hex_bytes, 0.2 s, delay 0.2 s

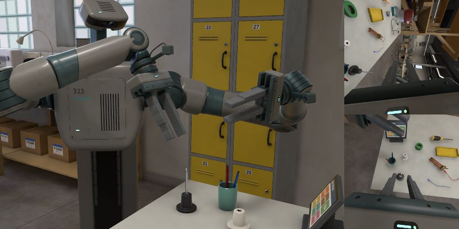R 8 229 893, 43 86 -28, -55 1 -83, 40. L 139 161 833, -78 16 -61, 0 -97 -26, 30. Camera 427, 0 20 98, 100 -1 0

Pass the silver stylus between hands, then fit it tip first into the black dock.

done
